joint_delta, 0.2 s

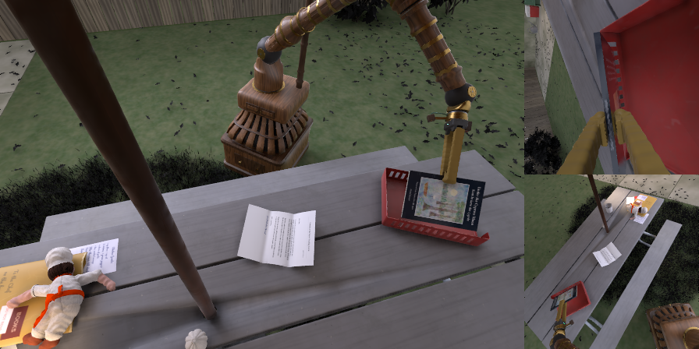R joints -75 44 84 103 -48 24, 523 1023 161, 80 23 -55, -53 -15 -83, 8. Camera 1411 753 932, -56 -32 -77, -50 86 1

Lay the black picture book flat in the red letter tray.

R501513501489500520492
